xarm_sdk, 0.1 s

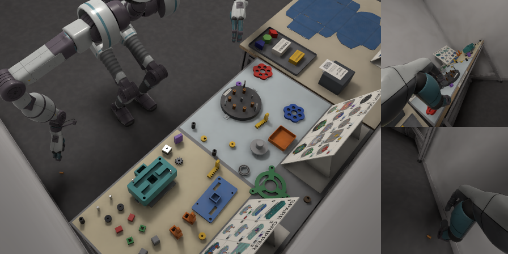R 174 -624 260, -4 -6 -100, 70 -72 2, 15, tips 24 34 133, 26 84 135, 9 54 93. L 611 270 971, 35 -32 -88, -66 58 -48, 30, tips 21 -33 153, 30 -83 155, 6 -83 155. Base. Camera 1485 -828 2249, -40 38 -83, 66 75 3
right.set_servo_cartesian([174.1, -624.4, 259.5, 179.0, 4.2, 44.2])
right.set_gripper_position(108)
right.move_thumb(23.8, 33.5, 133.1)
right.move_index(25.7, 83.8, 135.1)
right.move_middle(8.8, 54.3, 92.6)
left.set_servo_cartesian([610.8, 270.0, 970.5, -151.6, -0.2, -131.7])
left.set_gripper_position(213)
left.move_thumb(21.3, -32.9, 153.4)
left.move_index(29.6, -83.3, 154.7)
left.move_middle(5.8, -83.0, 154.7)
base.move(0.0, 0.0, 0.0)

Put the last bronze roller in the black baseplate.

right.set_servo_cartesian([162.5, -637.4, 218.6, 179.0, 5.6, 43.2])
right.set_gripper_position(103)
right.move_thumb(23.9, 32.3, 133.1)
right.move_index(25.7, 80.8, 135.1)
right.move_middle(8.0, 54.4, 92.9)
left.set_servo_cartesian([611.1, 270.0, 970.5, -151.6, -0.2, -131.7])
left.set_gripper_position(214)
left.move_thumb(21.3, -32.1, 153.3)
left.move_index(29.6, -83.5, 154.7)
left.move_middle(5.7, -82.8, 154.6)
base.move(0.2, 0.0, 0.0)
